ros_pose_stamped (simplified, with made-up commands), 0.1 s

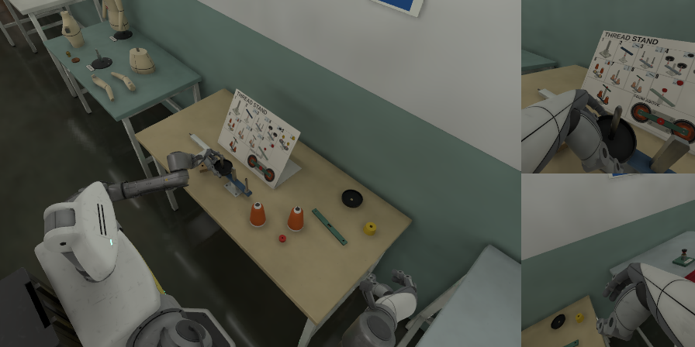R 561 -433 394, 51 57 -64, 74 -67 0, 40, tips 14 23 134, 25 78 136, 7 79 135, -11 43 71. L 640 383 81, 47 -49 -73, -71 -70 1, 60, tips 10 1 134, 16 -101 136, 7 -48 68, -11 -47 60. Base. Camera 113 -458 1192, 43 47 -77, 73 -68 0
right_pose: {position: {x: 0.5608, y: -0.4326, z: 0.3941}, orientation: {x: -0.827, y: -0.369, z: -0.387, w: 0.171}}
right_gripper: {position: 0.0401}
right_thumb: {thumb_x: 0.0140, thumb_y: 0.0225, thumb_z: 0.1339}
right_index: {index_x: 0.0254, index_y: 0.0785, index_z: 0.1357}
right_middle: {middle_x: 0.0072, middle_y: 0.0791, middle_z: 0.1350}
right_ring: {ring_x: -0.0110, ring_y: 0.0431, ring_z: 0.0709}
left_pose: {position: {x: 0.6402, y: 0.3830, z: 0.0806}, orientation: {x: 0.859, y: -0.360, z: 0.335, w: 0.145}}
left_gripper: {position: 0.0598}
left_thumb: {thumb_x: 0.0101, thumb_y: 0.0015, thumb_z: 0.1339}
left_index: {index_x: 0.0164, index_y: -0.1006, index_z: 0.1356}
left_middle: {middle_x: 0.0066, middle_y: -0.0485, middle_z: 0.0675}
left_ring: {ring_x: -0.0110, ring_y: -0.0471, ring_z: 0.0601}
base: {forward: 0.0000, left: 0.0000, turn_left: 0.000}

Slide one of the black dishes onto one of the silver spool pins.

right_pose: {position: {x: 0.5608, y: -0.4324, z: 0.3942}, orientation: {x: -0.827, y: -0.369, z: -0.387, w: 0.171}}
right_gripper: {position: 0.0400}
right_thumb: {thumb_x: 0.0137, thumb_y: 0.0226, thumb_z: 0.1339}
right_index: {index_x: 0.0255, index_y: 0.0785, index_z: 0.1348}
right_ring: {ring_x: -0.0110, ring_y: 0.0433, ring_z: 0.0706}
left_gripper: {position: 0.0577}
left_middle: {middle_x: 0.0066, middle_y: -0.0485, middle_z: 0.0679}
left_ring: {ring_x: -0.0110, ring_y: -0.0464, ring_z: 0.0605}
base: {forward: 0.0000, left: 0.0001, turn_left: 0.000}
